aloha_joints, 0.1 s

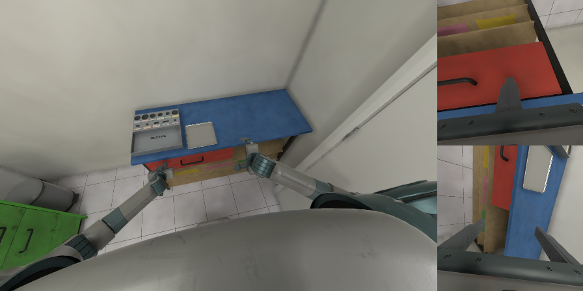R joints 2 38 -43 127 -6 -75 147, 486 -227 894, 67 -1 -74, 74 -1 67, 128. L joints 12 29 -54 83 -23 -42 76, 593 227 714, 75 0 -66, 0 100 1, 0. Torso joints 897. Base. Head -12 58. Camera 118 -14 1607, 52 -11 -85, -21 -98 0
[0.209, 0.504, -0.947, 1.442, -0.407, -0.729, 1.319, 0.00, 0.030, 0.671, -0.753, 2.224, -0.105, -1.310, 2.573, 1.00, 0.897, 0.000, 0.000, 0.000, -0.210, 1.014]

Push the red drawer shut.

[0.228, 0.491, -0.939, 1.412, -0.420, -0.704, 1.323, 0.00, 0.033, 0.670, -0.753, 2.219, -0.102, -1.308, 2.572, 1.00, 0.897, 0.000, 0.000, 0.000, -0.210, 1.014]
